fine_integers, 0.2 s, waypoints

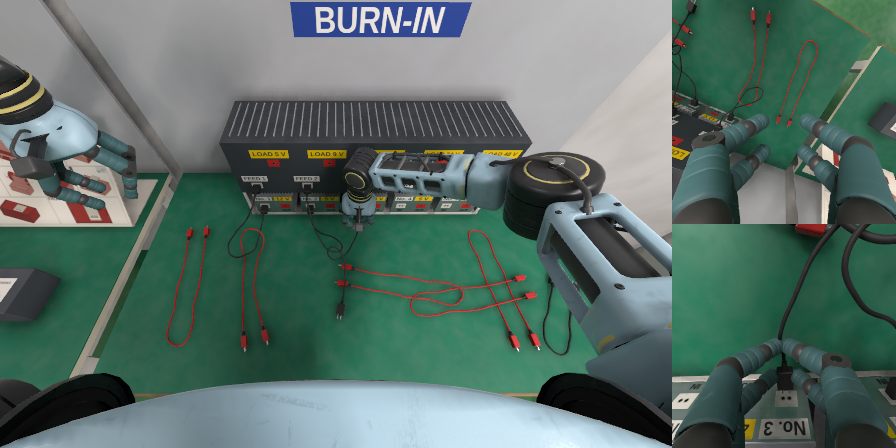R 527 -58 51, 8 -2 -100, 4 100 -2, 0, tips 19 -6 130, 19 4 130, -19 14 130, -19 -13 130. L 388 348 349, 0 0 -100, -42 91 0, 29, tips 19 23 131, 19 -23 131, -19 -23 131, -19 23 131. Base. Head 0 57. Camera 124 2 650, 55 0 -84, 0 -100 0
52672,-5803,5060,659,30569,-260,0,1889,-620,13020,1857,376,13035,-1857,1445,12980,-1857,-1299,13012,38788,34817,34895,-6821,30651,-72,2950,1897,2309,13070,1857,-2261,13070,-1857,-2265,13100,-1857,2281,13077,0,0,0,-8,9883

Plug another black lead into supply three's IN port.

54072,-5804,5060,752,30638,-354,0,1845,3437,9297,1857,-4415,6694,-1857,-3567,7575,-1857,3768,7320,38788,34799,34802,-6822,30652,-75,2930,1897,2291,13066,1857,-2297,13071,-1857,-2286,13076,-1857,2373,13104,0,6,0,-9,9880
